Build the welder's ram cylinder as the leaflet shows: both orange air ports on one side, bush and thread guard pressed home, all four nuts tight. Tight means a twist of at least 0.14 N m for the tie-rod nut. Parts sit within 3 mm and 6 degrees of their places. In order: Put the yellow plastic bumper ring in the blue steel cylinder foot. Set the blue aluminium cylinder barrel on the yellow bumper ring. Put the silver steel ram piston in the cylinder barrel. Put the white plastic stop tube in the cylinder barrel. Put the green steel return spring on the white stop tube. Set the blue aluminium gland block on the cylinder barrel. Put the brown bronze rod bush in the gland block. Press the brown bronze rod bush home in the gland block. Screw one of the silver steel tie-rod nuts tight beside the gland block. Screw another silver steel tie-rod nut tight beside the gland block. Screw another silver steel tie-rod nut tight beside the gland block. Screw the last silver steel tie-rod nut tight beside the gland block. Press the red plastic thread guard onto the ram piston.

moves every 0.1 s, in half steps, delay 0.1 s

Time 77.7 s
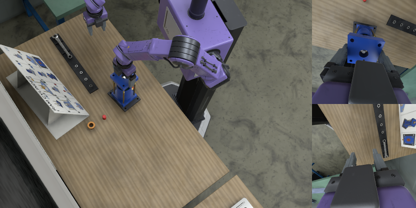C566 R461861497500600500411500455052e477810580 L494875445500600500432500573090e542760412

hold
hold
hold
L502498500
L502502500
L502506500
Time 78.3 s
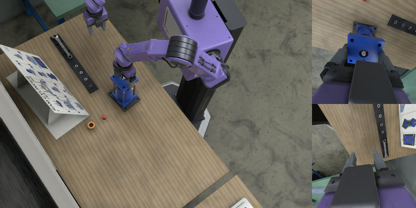C566 R461861497500600500411500455052e477810580 L494877445500600500432500573090e541761412

L500510500
L500512500
L500512500
L500512500
L502512500
